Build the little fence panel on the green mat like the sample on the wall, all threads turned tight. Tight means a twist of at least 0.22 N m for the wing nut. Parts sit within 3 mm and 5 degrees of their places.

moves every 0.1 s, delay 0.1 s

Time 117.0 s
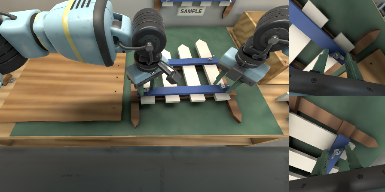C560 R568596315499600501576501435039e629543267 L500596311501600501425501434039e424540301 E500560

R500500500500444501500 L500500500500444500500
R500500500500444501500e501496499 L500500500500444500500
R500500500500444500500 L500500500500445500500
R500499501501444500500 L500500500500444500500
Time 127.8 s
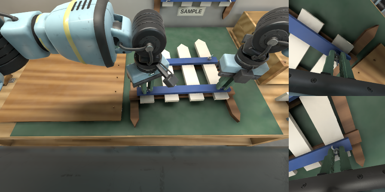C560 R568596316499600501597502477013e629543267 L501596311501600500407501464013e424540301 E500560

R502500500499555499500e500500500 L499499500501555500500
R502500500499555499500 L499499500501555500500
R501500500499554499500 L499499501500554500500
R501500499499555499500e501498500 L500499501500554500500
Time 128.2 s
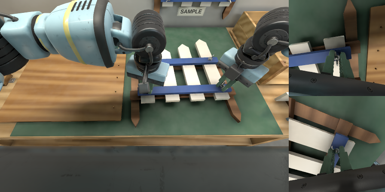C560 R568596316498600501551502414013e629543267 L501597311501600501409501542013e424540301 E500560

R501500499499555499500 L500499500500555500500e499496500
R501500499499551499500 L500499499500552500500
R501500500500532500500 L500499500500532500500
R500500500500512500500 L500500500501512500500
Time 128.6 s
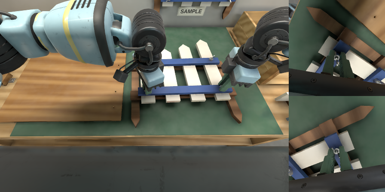C560 R568596316499600501475500403013e629543267 L500596311501600500466500594013e424539301 E500560

hold
hold
R500500500500496500526 L500500500500496500526
R501500499500489500500 L501500500500489500500
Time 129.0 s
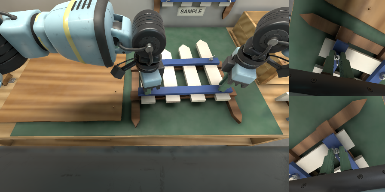C560 R568596316499600501465501406013e629543267 L500596312501600501476499597013e424539301 E500560

R501500499500472500500 L501500500500471500500
R500501500500455500500 L501500500500454500500
R500501500500446500500 L500500500499446500500
R500500500500444500500 L500500500499445499500
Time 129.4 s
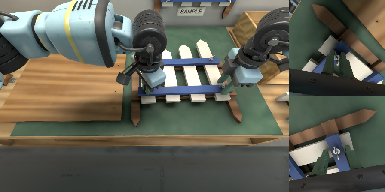C560 R568597315499600501504501400039e629543267 L501597311501600501440500580013e424540301 E500560

R500499500500444500500e500497501 L500500500500444500500e499498500
R500500500501444500500 L500500500500444500500
R500500500501444500500 L500500500500444500500
R500500500500444500500 L500500500500444500500
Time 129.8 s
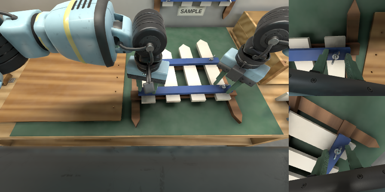C560 R568596315499600501576501435039e629543267 L501596311501600501401501511039e424539301 E500560

R500500500500444500500e500497500 L500500500500444500500
R500500500500444500500 L500500500500444500500
R500500500500444501500 L500500500500444500500
R500500500500444501500 L500500500500444500500
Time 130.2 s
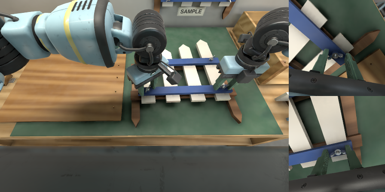C560 R568597315499600501599501512039e629542267 L501596312501600501425501434039e424540301 E500560

R500500501501444500500e499498501 L500500500500444500500
R500500500501444500500 L500500500500444500500
R500500500500444500500 L500500500500444500500e499498500
R500500500500444500500 L500500500500444500500
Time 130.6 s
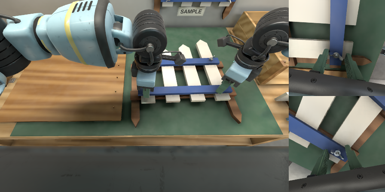C560 R568597316499600501558500581039e629542267 L501596312501600501498501400039e424541301 E500560

R500500500500444500500 L500500500500444500500
R500500500500444501500e500498500 L500500500500444500500
R500500500500444501500 L500500500500444500500
R500499500501444500500 L500500500500444500500
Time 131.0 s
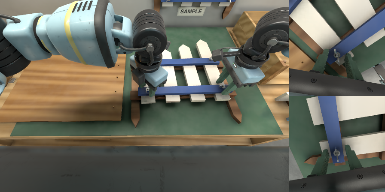C560 R568597315499600500480499598039e629542267 L501596311501600501572500431039e424541301 E500560

R500500500501444500500 L500500500500444500500
R500500500500444500500e499497501 L500500500500444500500
R500500500500444500500 L500500500500444500500
R500500500500444500500 L500500500500444500500e499499500
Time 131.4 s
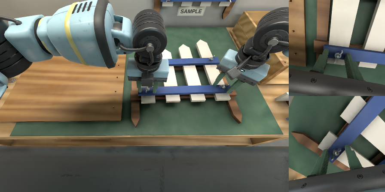C560 R568597315499600501414499552039e629542267 L501596312501600501600499506039e424543301 E500560

R500501500500444500500 L500500500500444500500
R500500500500444500500 L500500500500444500500
R500500500500444500500e499497501 L500500500500444500500
R500500500500448500461 L500500500500448500461
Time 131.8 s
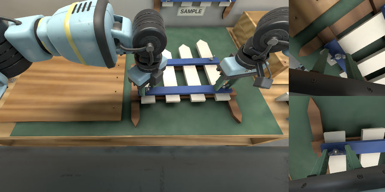C560 R568596315499600501404499472039e629542267 L501596312501600501563499578039e424543301 E500560

R500500500500469500500 L500500500500469500500
R500500500500493500500 L500501499499492500500
R500500500500511500500 L500501500500510500500
R500500500500522500500 L500501500500522500500
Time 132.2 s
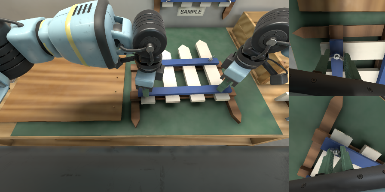C560 R568597316499600500427500431014e629542268 L501597312501600501521499598033e424544301 E500560

R500500500500536500500 L500501500500536500500
R500500500500548500500e500500500 L500501500500548500500
R500500500500554500500 L500501500500554500500
R499500500500554500500 L500501499500555500500
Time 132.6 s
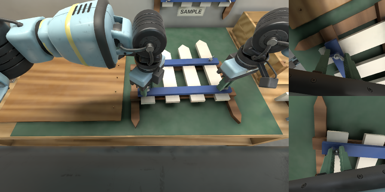C560 R568597316499600501403499475013e629542267 L501596312501600501565499576033e424543301 E500560

R499500500500554500500e500499500 L499501499500555500500e498495500
R499500500500555500500 L499501499500555500500
R499500500500555500500 L500500500500555500500
R500500500500555500500 L500500500500554500500
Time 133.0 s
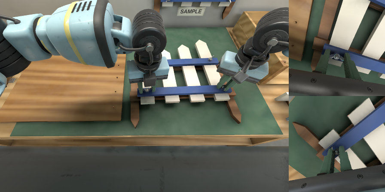C560 R568597315499600501415499552013e629542267 L501596312501600501600499506033e424542301 E500560

R500500500499554500500e500499500 L500500500500554500500
R500500500499555500500 L500500500500555500500
R499500501500555500500 L500500500500555500500
R500499501500555500500 L500500500500555500500
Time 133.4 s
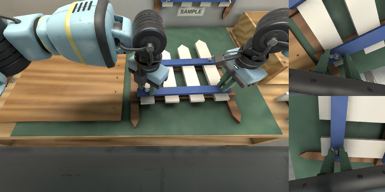C560 R568597315499600500478499598013e629542267 L501597312501600500573500432033e424542301 E500560

R500499501500554500500e499499501 L500500500500554500500
R500499500500555500500 L499500500500554500500
R500499500500555500500 L499500500500555500500
R500499500499555500500e500499501 L499500500500555500500e499496500
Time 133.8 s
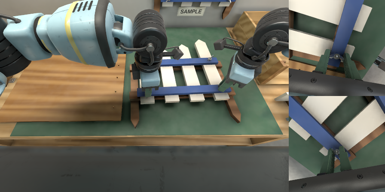C560 R568597315499600501556500583013e629543267 L501596311501600500502500400033e424541301 E500560

R500499500499554500500 L499500500500554500500
R500499500499555499500 L499500500500555500500
R501499500500555499500 L500500501500555499500
R501499500500555500500e500499499 L500500501500555499500
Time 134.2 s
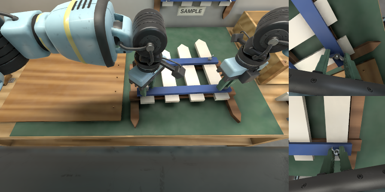C560 R568596315499600501598501517013e629543267 L501596311501600500429501430033e424540301 E500560

R501499500500555500500 L500500500501554500500
R501499500499555500500 L500500500501555500500
R501500500499555500500e499500501 L499501500500555500500
R500499500499555499500 L499500500500555500500
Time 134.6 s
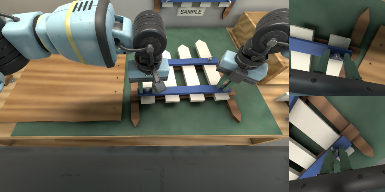C560 R568597316499600501581502441013e629544267 L501597312501600501400501503033e424540301 E500560

R500499500500555499500 L499500500500555500500
R501499500500555499500 L500500500500555500500
R501499499499555500500e500499500 L500500500500554500500
R501499499499551500500 L500500500500551500500e499496500
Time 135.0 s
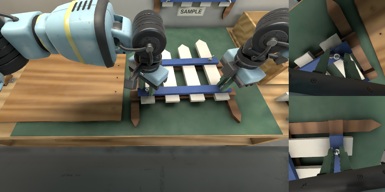C560 R568597316499600501513501401013e629544267 L501597312501600501433500575033e424540301 E500560

R500499499500532500500 L500500500500533500500
R500499500500512500500
hold
hold
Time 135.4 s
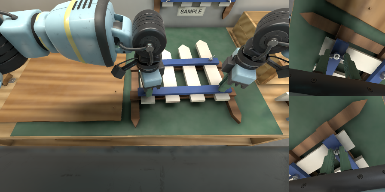C560 R568597315499600501464501407013e629544267 L501597312501600500476500597033e424539301 E500560

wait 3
R500498500
hold
hold
L500500500500496500510
L500500500500490500506
L500500500500474500500
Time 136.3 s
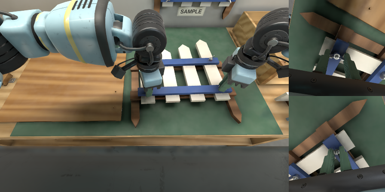C560 R568597316499600501464501407013e629543267 L501597312501600500474500597033e424539301 E500560

L500500499500458500500
L500500499500450500500
L500500500500449500500
L500500500500449500500
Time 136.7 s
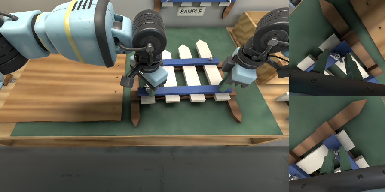C560 R568597315499600501464500407013e629543267 L501597312501600501428500570039e424540301 E500560

L500500500500449500500
L500500500500449500500e499498500
L500500500500449500500
L500500500500449500500
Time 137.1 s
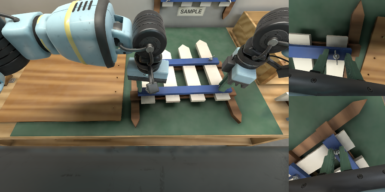C560 R568597315499600501464501407013e629543267 L501597312501600501400501502039e424540301 E500560

R500499500500499500526 L500500499499449500500
R500499500500496500500 L500500499500449500500
R500499499500490500500 L500500500500449500500
R500500499500474500500 L501500500500449500500
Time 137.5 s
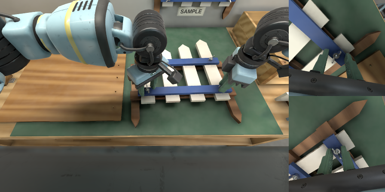C560 R568596316499600501467501406028e629543267 L501597311501600501426501433039e424541301 E500560

R500501500500458500500 L500500500500449500500
R500501500500450500500e500497501 L500500500500449500500e499498500
R500500500500449500500 L500500500500449500500
R500499500501449500500 L500499500500449500500
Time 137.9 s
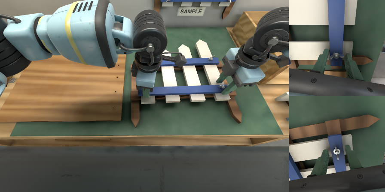C560 R568596315499600501519501402039e629543267 L501597311501600500492501400039e424541301 E500560

R500500500501449500500 L500499500500449500500
R500501500500449500500 L500500500500449500500
R500500500500448500500e500497500 L500500500500453500461
R500500500500448500500 L500500500500472500500
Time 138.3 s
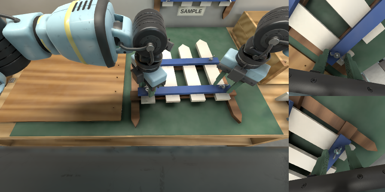C560 R568596315499600501581501442039e629543267 L501596311501600500562500422039e424541301 E500560

R500500500500449500500 L500500500500494500500
R500501500500449500500 L500501500500510500500
R500500500501449501500 L500501500500521500500
R500500500500449501500e501498499 L500501500500534500500
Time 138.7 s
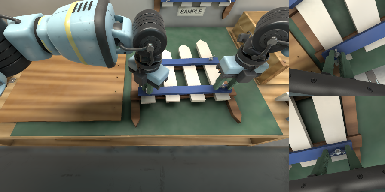C560 R568596316499600501599501514039e629543268 L501596312501600501576500435013e424542301 E500560

R500500500500452500461 L500501500500544500500
R500500500500471500500 L500501500500548500500
R500500500500494500500 L500501499500548500500
R500500500500511500500 L501501499500548500500
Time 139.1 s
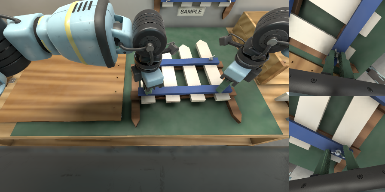C560 R568597315499600501572500569024e629543267 L501597312501600501527500404013e424541301 E500560

R500500500500522500500 L501501500500549500500
R500500500500536500500 L501501500500549500500
R500500500500549500500e501498500 L500501499500549500500e499496500
R499500499500555500500 L500500499500549500500
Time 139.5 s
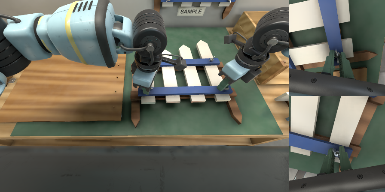C560 R568597316499600501590500544013e629543267 L501597312501600501457501410013e424541301 E500560

R499500499500556500500 L500500499500549500500
R499500500500555500500 L501500499500549499500
R499500501500554500500e499499501 L501500499500548499500
R498499501500548500500 L501500499500543500500
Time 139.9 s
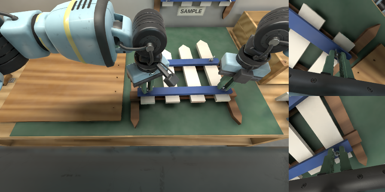C560 R569596315499600501594501465013e629543267 L500596312501600501408501461013e424540301 E500560

R498499501500541501500 L501500499500539500500
R498500501500537501500 L501500499500537500500
R498500501500534501500 L501500499499534500500
R498500501501522501500 L501500499499522500500
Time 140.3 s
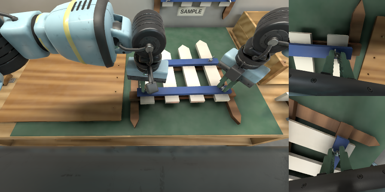C560 R569596315500600500556500417014e629543267 L500597312501600501402501518014e424540301 E500560

hold
R500500502501503501500
L502500499500502500500
hold
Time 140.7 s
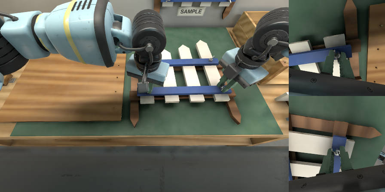C560 R568596315499600500540500408015e629544267 L500597312501600501406500535014e424540301 E500560

R500500502501500501500 L502500499500501500500
R500500502501495501500 L502500499500495500500
R500500502501490500519 L502500499500490500520
R500500502501492500500 L501500499500492499500
hold
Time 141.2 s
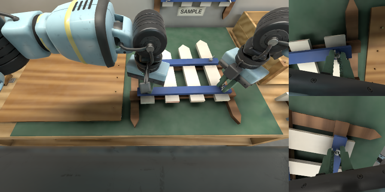C560 R568596315499600501547501412024e629544267 L501597312501600501404500528018e424540301 E500560

L500500500500499500500
R500497499 L500498500
R500486500500504500500e501491500 L500486500500504500500
R500473499500507500536 L499472499500508499536
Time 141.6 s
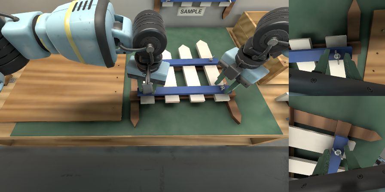C560 R568596315499600501549501413034e629544267 L501596311501600501403501526034e424540301 E500560

R500465495503504500500 L496464495503504497500
R499463490506499499500 L493463491505498495500e483477496
R499467486509493498500 L491467487507492493500e479479494
R499471485510488497500 L490472485508488492500
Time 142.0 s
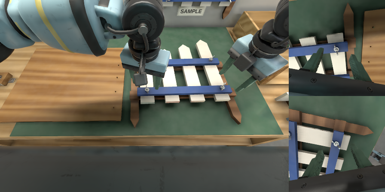C560 R568583313500600505545505411070e630538266 L499583309505600505405504530069e420533300 E500560

R499474484511486497500 L489475485508486492500
R499475484510486497500 L489475486508486492500
R499478486508488498500 L491477488507488493500
R499484490506491498500 L494483490505491494500
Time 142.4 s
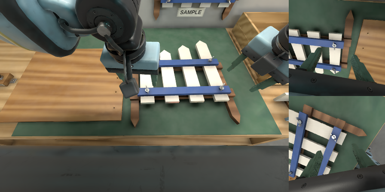C560 R568572307501598522561516423070e634534260 L495572303515597519402513513070e410527298 E500560

R500491495504495499500 L497491495503495497500
hold
hold
hold
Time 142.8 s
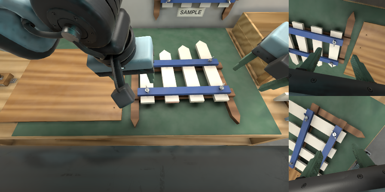C560 R567567304501596528568520430070e635533258 L493567301518595526402518505070e407525296 E500560

hold
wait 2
R500501500
hold
hold
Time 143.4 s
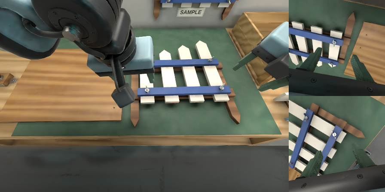C560 R567567304501596528568520429070e635533258 L493567301518595525402517505070e407525296 E500560

hold
hold
hold
hold
